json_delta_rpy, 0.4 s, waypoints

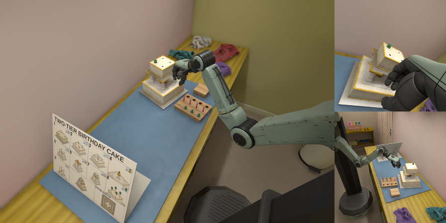R 363 594 226, 7 16 -99, 61 78 17, 27, tips 19 33 148, 31 79 150, 8 79 150, -14 48 79. Base. Camera -300 294 790, 57 32 -75, 49 -87 -1

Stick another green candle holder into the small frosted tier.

{"arm": {"position": {"x": -16.9, "y": -62.5, "z": -132.8}, "rotation": {"roll": -6.2, "pitch": 2.2, "yaw": 2.1}, "grip": 0.24, "thumb": {"thumb_x": 0.1, "thumb_y": -0.2, "thumb_z": 0.0}, "index": {"index_x": 0.0, "index_y": -0.7, "index_z": 0.0}, "middle": {"middle_x": 0.0, "middle_y": 0.1, "middle_z": 0.0}, "ring": {"ring_x": 0.0, "ring_y": 0.0, "ring_z": 0.1}}}
